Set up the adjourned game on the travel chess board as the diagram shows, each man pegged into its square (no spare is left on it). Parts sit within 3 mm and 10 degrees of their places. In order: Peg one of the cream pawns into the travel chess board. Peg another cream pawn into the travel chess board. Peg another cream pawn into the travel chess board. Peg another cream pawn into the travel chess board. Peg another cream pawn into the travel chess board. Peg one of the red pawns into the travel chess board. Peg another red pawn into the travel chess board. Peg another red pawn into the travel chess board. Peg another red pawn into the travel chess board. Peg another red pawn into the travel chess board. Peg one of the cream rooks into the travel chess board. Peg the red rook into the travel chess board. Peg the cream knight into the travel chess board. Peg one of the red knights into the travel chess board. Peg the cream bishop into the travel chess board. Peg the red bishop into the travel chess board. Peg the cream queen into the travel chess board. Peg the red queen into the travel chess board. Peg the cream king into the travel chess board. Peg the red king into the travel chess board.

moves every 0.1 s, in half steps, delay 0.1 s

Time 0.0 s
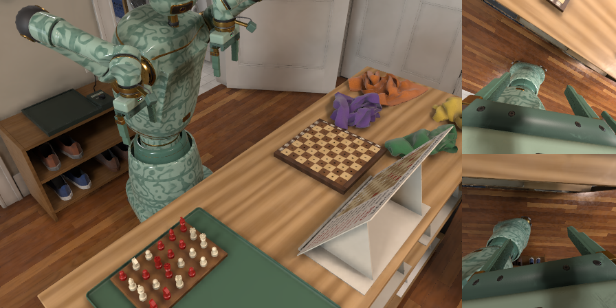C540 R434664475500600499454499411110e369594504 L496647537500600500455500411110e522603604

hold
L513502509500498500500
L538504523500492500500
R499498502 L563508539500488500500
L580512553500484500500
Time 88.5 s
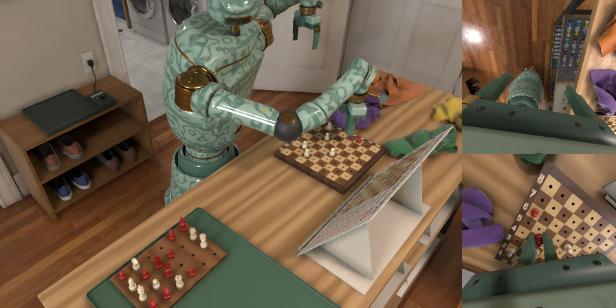C540 R598698515500600500504500400016e540662477 L576674643500600500558500418110e538655693

R500524502
R500518502
R500518500
R498514500
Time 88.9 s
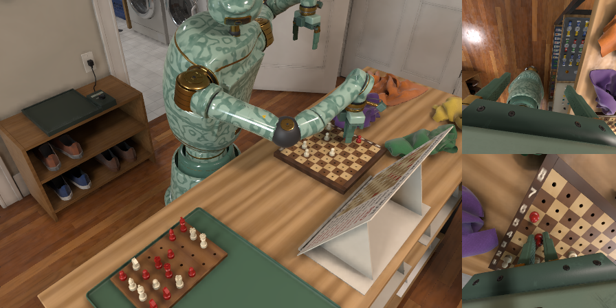C540 R598706515500600500504500400016e539668477 L576674643500600500558500418110e538655693

hold
R500500500
hold
R500500500500500500510
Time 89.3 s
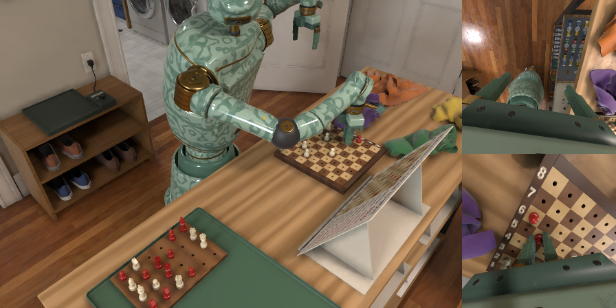C540 R598707515500600500503500400016e539668477 L576674643500600500558500418110e538655693

R500500500500500500508
hold
hold
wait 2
R498482500
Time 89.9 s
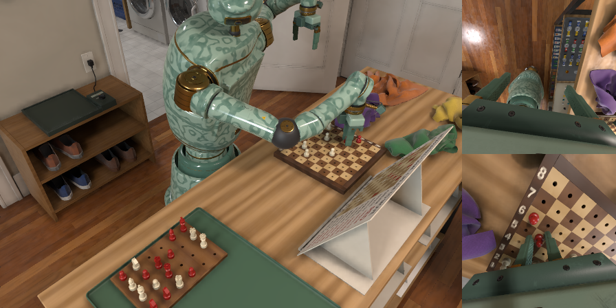C540 R599707515500600500504500400024e539668477 L576674643500600500558500418110e538655693

R498464500
R498464500e504480500
R496472498
R476476481
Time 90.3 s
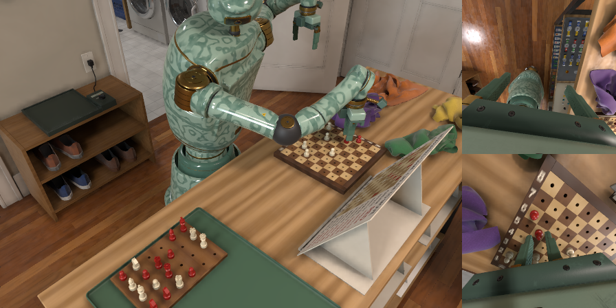C540 R598701515500600500504500400024e540665477 L576674643500600500558500418110e538655693

R452478462
R430482443
R416488433e438496412
R410490430e430498415
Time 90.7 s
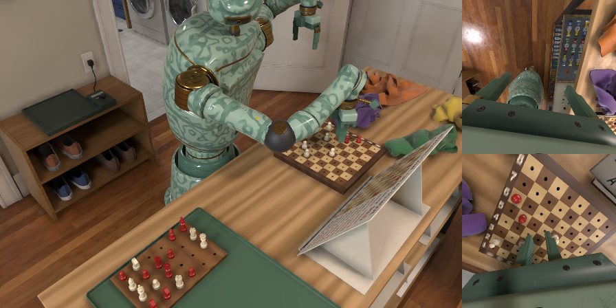C540 R587697505501600500503500400024e534662466 L576674643500600500558500418110e538655693

R412492431e423494422
R412492429e418492429
R410492428e413494435
R410494430e409494440
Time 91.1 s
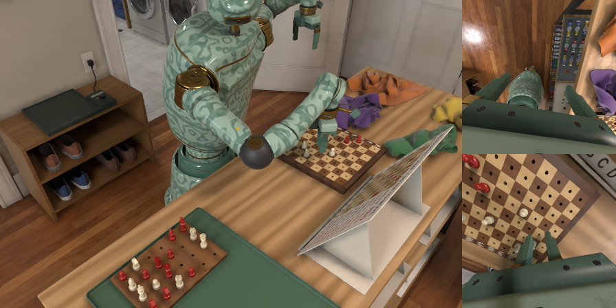C540 R569695490501600500504500400024e517662448 L576674643500600500558500418110e538655693

R410494430e402492448
R410492428e397492455
R410494428e394494465
R412496429e389494472
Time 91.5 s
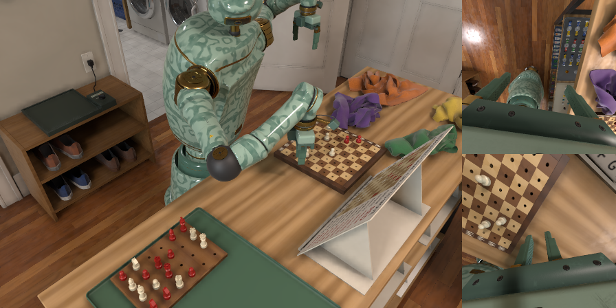C540 R550694474501600500504500400024e496661436 L576674643500600500558500418110e538655693

R412496431e385492482
R412496431e382488489
R412496429e381484499
R412498429
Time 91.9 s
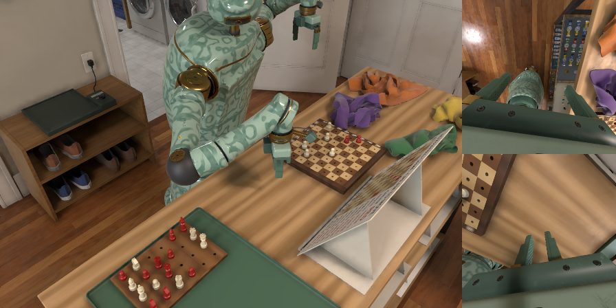C540 R530693457501600500504500400024e465658431 L576674643500600500558500418110e538655693

R410498428
R410498430500500502500
R412498431
R412498429
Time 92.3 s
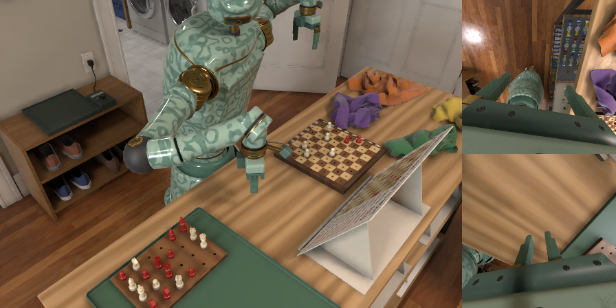C540 R513693444500600500504500400024e445652435 L576674643500600500558500418110e538655693

R412500429
R412500431e429460550
R414500431e442476545
R414502429500500500500e453482540
